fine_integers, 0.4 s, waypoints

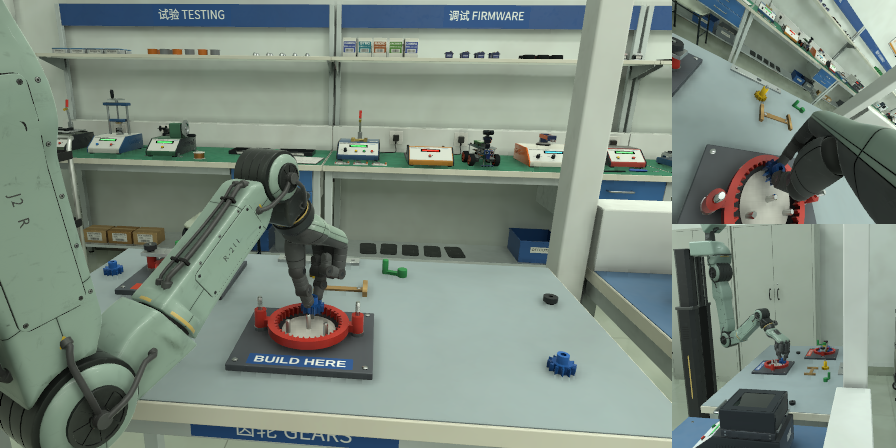R 493 -205 65, 0 -4 -100, 88 -47 2, 2, tips 20 41 148, 21 71 150, 8 54 75, -14 51 68. Base. Camera -249 -301 415, 96 8 -29, 8 -100 2
49330,-20525,6496,26627,16065,-350,237,1975,4108,14830,2129,7128,14985,836,5381,7541,-1364,5146,6774,0,0,0

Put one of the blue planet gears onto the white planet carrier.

49343,-20535,5185,26620,16060,-344,0,2133,5510,14344,2323,5763,14527,831,5352,7574,-1359,5065,6824,-8,0,2
